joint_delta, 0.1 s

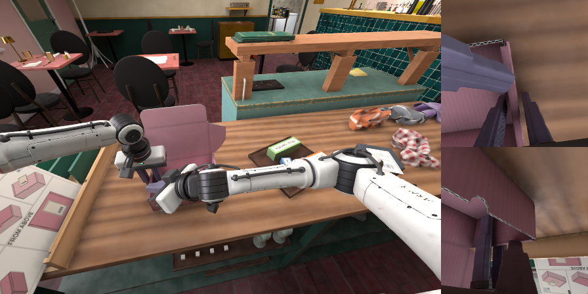R joints 65 23 -89 110 26 -46 55, 478 127 87, 50 66 -56, -77 64 8, 0. L joints 90 27 -105 83 86 -72 58, 543 136 26, 11 0 -99, -1 100 0, 26. Torso joints 341. Base. Head -12 42. Camera 151 -17 516, 73 -16 -67, -21 -98 0

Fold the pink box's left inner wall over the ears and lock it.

R515498505509521482497500 L500500500501500499501500 B500500500
